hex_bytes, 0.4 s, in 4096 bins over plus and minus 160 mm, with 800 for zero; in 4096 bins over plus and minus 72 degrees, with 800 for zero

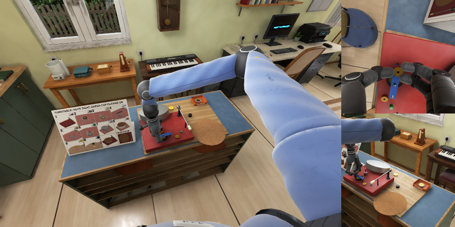R -92 728 499, 3 100 3, -42 -2 91, 13, tips 0 -21 158, 15 15 160, -15 14 161. Base. Head -7 46. Camera 1680, 0 72 69, 100 0 0

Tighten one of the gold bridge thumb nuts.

80C8087F5800807785FFF8007B581980085182280083F821800800800800800
